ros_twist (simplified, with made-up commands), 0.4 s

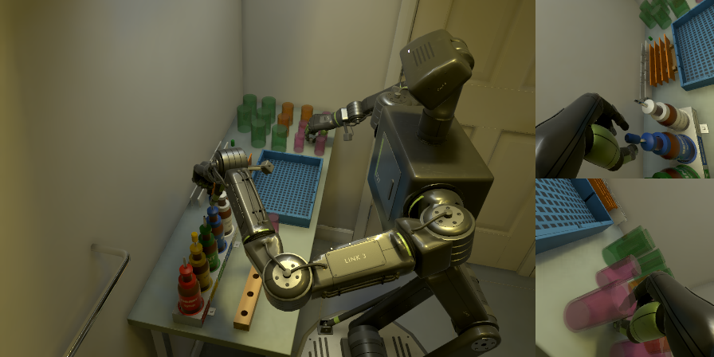R 183 -638 22, 20 -33 -92, 97 -7 24, 2, tips 15 35 125, 16 59 126, 6 44 71, -10 40 62, -21 39 56. L 521 -77 232, 24 1 -97, -27 96 -6, 13, tips 15 -27 124, 15 -67 126, 6 -44 74, -10 -40 66, -21 -39 60. Base. Camera 410 800 1021, -3 -77 -64, -100 2 2

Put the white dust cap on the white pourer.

right_twist: {linear: {x: 0.001, y: -0.002, z: 0.029}, angular: {x: 0.00, y: 0.00, z: 0.00}}
right_gripper: {position: 0.000}
right_thumb: {thumb_x: 0.000, thumb_y: 0.000, thumb_z: 0.000}
right_index: {index_x: 0.000, index_y: 0.000, index_z: 0.000}
right_middle: {middle_x: 0.000, middle_y: 0.001, middle_z: -0.010}
right_ring: {ring_x: 0.000, ring_y: 0.000, ring_z: -0.006}
right_little: {little_x: -0.002, little_y: 0.003, little_z: -0.008}
left_twist: {linear: {x: -0.001, y: 0.000, z: 0.030}, angular: {x: 0.00, y: 0.00, z: 0.00}}
left_gripper: {position: 0.020}
left_thumb: {thumb_x: -0.002, thumb_y: 0.014, thumb_z: 0.000}
left_index: {index_x: 0.001, index_y: -0.012, index_z: 0.000}
left_middle: {middle_x: 0.000, middle_y: 0.000, middle_z: 0.000}
left_ring: {ring_x: 0.000, ring_y: 0.000, ring_z: 0.000}
left_little: {little_x: 0.000, little_y: 0.000, little_z: 0.000}
cmd_vel: {linear: {x: 0.000, y: 0.000}, angular: {z: 0.000}}
